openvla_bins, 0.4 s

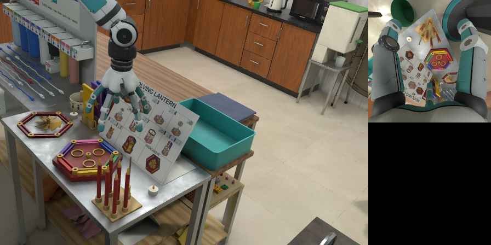R -194 -25 1081, -14 85 50, -75 -43 51, 158, tips 0 -90 147, 85 -28 147, 53 73 147, -53 73 147, -85 -28 147. Base. Camera 1715, 14 -85 -50

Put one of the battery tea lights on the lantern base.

126 126 130 127 128 128 255 128 128 128 128 128 128 128 128 128 128 128 128 128 128 128 143 194 128
